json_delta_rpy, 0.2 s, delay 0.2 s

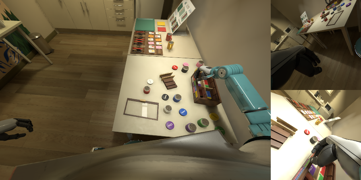R 490 -508 98, 6 -2 -100, 98 -19 6, 12, tips 15 33 124, 24 61 125, 6 61 125. L 285 480 141, 0 0 -100, -76 64 0, 12, tips 15 -33 124, 24 -60 125, 6 -61 125. Base. Head -9 57. Camera 130 -11 620, 53 -8 -84, -16 -99 0

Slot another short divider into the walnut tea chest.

{"right": {"position": {"x": 26.6, "y": 39.4, "z": -0.1}, "rotation": {"roll": 0.2, "pitch": 0.1, "yaw": 4.5}}}
